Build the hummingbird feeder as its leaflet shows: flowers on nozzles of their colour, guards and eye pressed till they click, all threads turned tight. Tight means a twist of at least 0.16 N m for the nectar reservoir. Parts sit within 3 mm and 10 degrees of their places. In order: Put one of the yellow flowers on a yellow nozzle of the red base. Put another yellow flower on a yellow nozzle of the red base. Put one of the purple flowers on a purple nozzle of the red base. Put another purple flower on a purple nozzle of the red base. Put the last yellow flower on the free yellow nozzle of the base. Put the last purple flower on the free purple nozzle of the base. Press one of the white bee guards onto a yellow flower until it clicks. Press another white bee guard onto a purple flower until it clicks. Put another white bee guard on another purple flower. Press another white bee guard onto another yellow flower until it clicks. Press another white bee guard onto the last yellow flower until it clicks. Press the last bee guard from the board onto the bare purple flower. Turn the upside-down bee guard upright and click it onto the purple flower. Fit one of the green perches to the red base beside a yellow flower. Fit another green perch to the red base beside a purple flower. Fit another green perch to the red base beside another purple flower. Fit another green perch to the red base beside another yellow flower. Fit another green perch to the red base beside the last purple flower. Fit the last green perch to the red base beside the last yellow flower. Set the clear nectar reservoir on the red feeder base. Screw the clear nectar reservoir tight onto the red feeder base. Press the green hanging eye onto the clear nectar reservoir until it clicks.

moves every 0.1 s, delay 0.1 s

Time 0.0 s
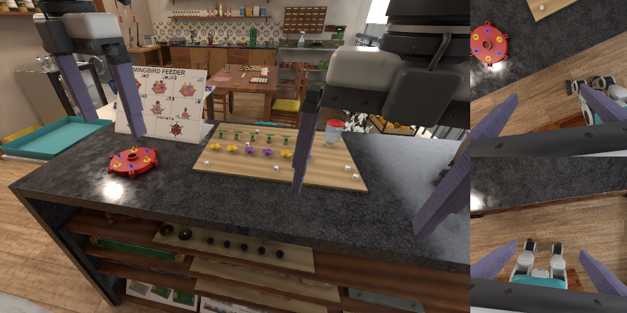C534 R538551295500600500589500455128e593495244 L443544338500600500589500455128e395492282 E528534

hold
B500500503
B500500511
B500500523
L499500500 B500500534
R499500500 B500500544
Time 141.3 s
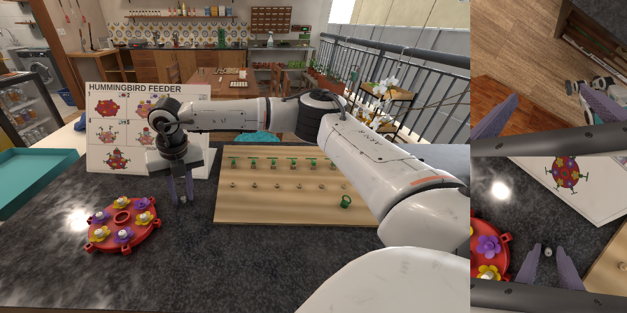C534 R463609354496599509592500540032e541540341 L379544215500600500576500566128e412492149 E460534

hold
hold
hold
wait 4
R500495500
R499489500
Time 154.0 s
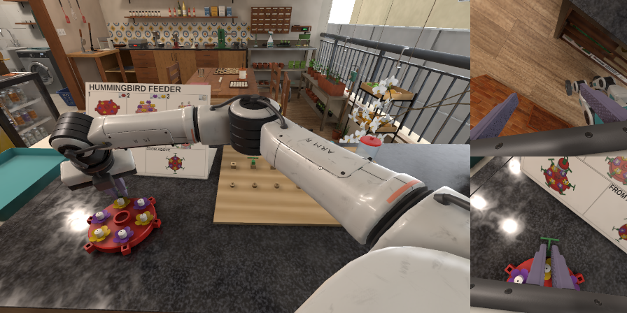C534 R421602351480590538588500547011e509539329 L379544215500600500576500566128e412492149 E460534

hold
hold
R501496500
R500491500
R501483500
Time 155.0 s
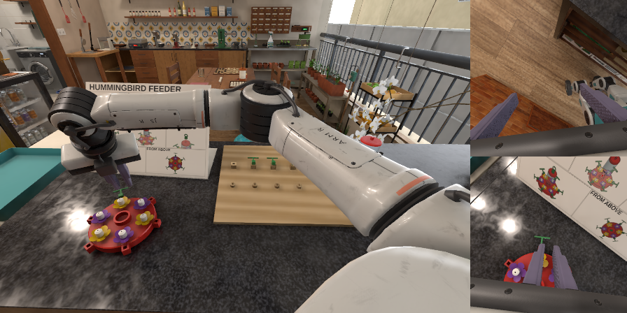C534 R428593352482591537590500544017e515533333 L379544215500600500576500566128e412492149 E460534

R562500508496509498500
R563501510495509498500
R561501513495509498500
R560501516496509498500
R558501519496509498500
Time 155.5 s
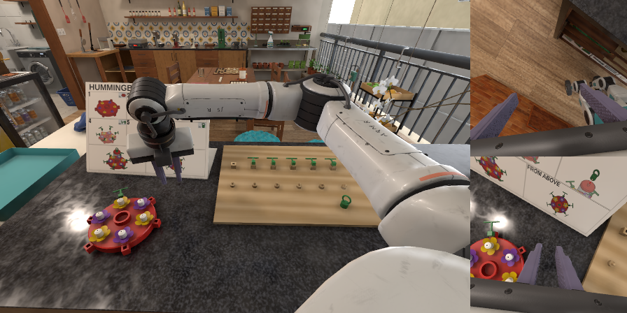C534 R460593357489594533596500530028e542533341 L379544215500600500576500566128e412492149 E460534

R556501523496508498500
R554501527495508499500
R552501531495509499500e537502494
R551501534496509499500e531499493
R549501536497509499500
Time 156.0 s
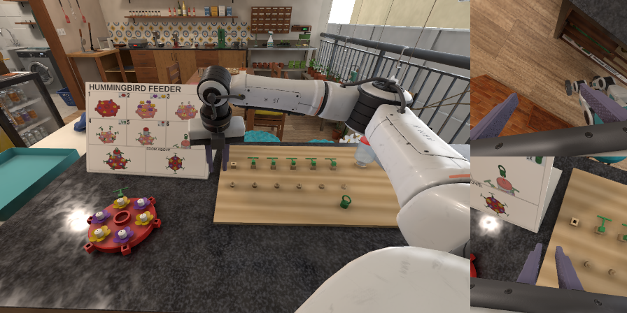C534 R490593371496596526599501514028e567535340 L379544215500600500576500566128e412492149 E460534

R546500536497508499500
R543500535496507499500
R533501528497506500500
R519502517499504500500
R509502508
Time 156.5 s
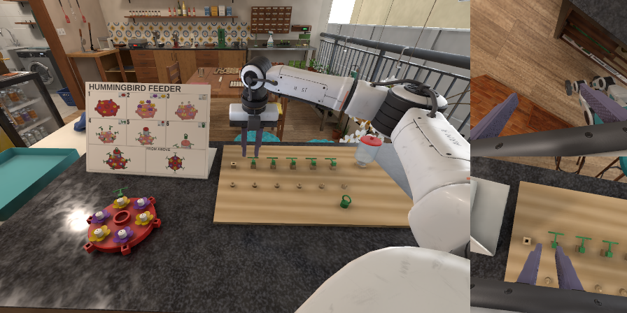C534 R514593390499598520600501500028e577536337 L379544215500600500576500566128e412492149 E460534

R503504503
R500504501
R499502500
hold
hold
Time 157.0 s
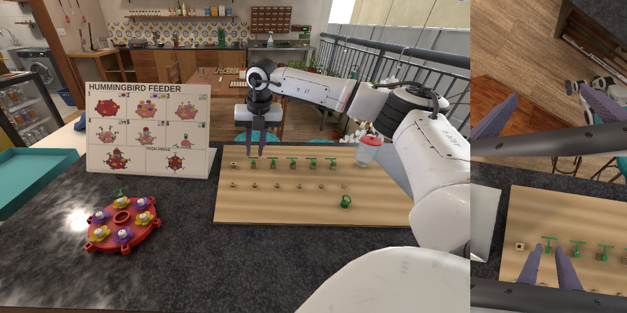C534 R516595392500598520600500498028e578537337 L379544215500600500576500566128e412492149 E460534

hold
R500506500
R499512500
R500515500
R500515500
R500511500
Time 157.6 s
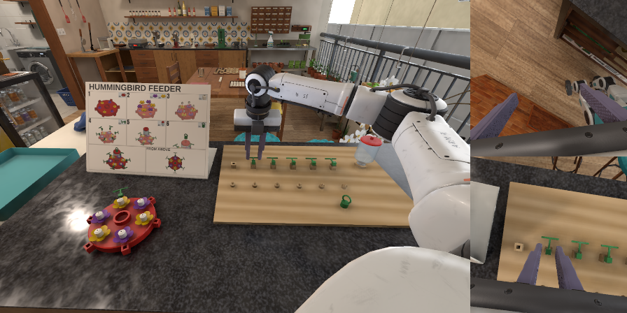C534 R516599392500598520600500498028e578538337 L379544215500600500576500566128e412492149 E460534

R500507500
hold
hold
R500500500500500500472
hold
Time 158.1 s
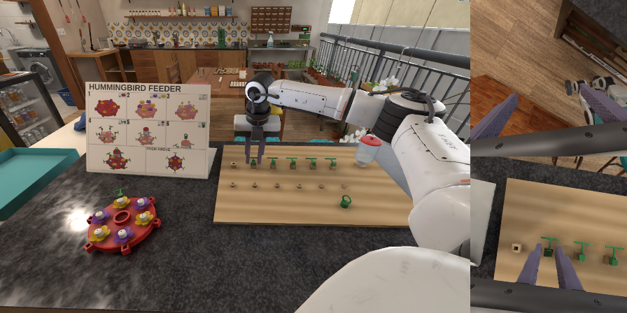C534 R516602392500598520600500498028e578539337 L379544215500600500576500566128e412492149 E460534

hold
hold
hold
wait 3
R500494500
R500487500
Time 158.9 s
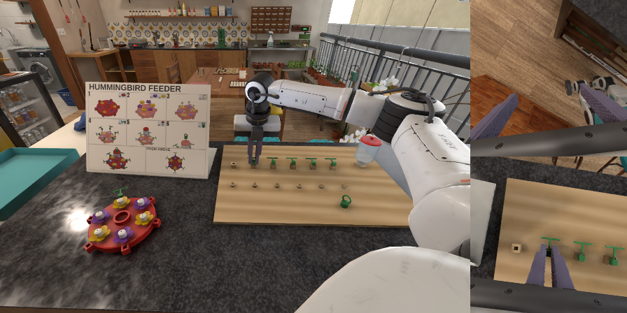C534 R516602392500598520600500498011e578539337 L379544215500600500576500566128e412492149 E460534

R497477499
R492472496500502500500
R479478489500505500500
R466489481500507499500e476491507
R455496475501509499500e468490508
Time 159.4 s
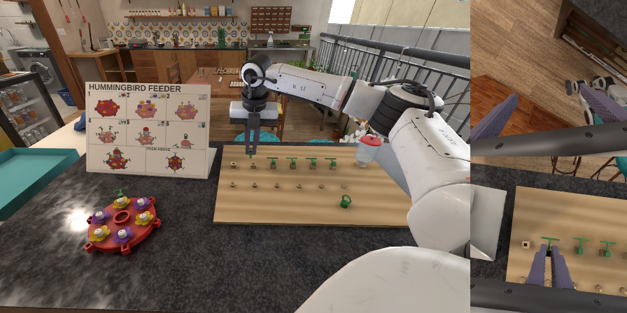C534 R511592390500598520600501495011e575536338 L379544215500600500576500566128e412492149 E460534

R448499471501511500500e462495508
R445500469501512500500e454496507
R445500469501512500500
R445500470501511500500
R445500470501511501500
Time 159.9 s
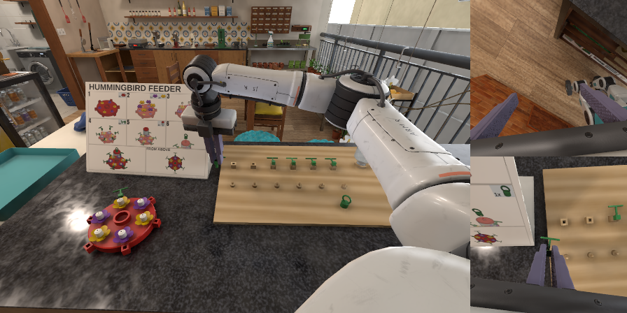C534 R484590374506597522597499474011e552532341 L379544215500600500576500566128e412492149 E460534

R446500469501512500500
R446500469501512500500
R447500470502511500500
R452501473502510500500
R465507481501507501500
